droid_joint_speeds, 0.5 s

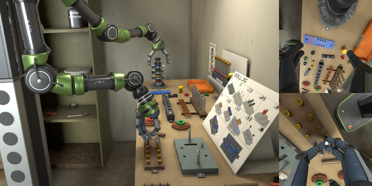R joints -14 -5 93 -28 -62 -129, 470 -165 56, -4 3 -100, -87 49 5, 0, tips 0 -8 145, 12 12 147, -12 4 145. L joints 43 40 55 25 -63 138, 599 652 211, 0 0 -100, 99 12 0, 115, tips 0 67 146, 12 -65 147, -12 -65 147. Torso joints 816. Base. Camera 424 -1134 531, 2 96 -29, 100 -3 -4

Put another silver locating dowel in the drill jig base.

[0.29, 0.38, -0.35, 0.05, 0.19, -0.27, 1.00, 0.000, -0.008, 0.004, 0.000, 0.005, 0.002, 0.000, 0.006, 0.003, 0.00, 0.00, 0.00, 0.00, 0.00, 0.00, 0.09, 0.000, 0.000, 0.000, 0.000, 0.000, 0.000, 0.000, 0.000, 0.000, 0.000, 0.000, 0.000, 0.000]
